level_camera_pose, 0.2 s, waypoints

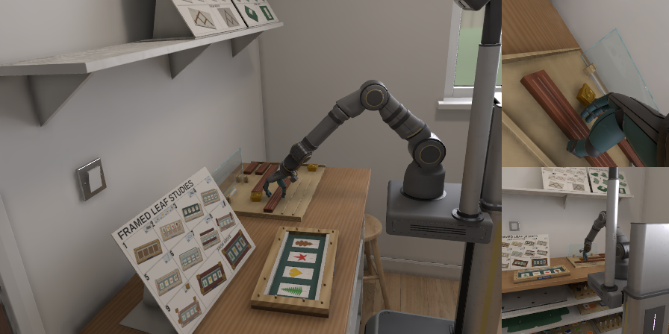R 48 673 1432, 4 98 17, -94 -2 35, 42, tips 12 12 104, 18 66 105, 4 66 105. Base. Camera 702, -3 36 93, 100 7 0
R512668608504598517406498535042t500500500i500500500m500500500 B500500500

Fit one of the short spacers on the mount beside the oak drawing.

R512665608504598517406498535043t500499500
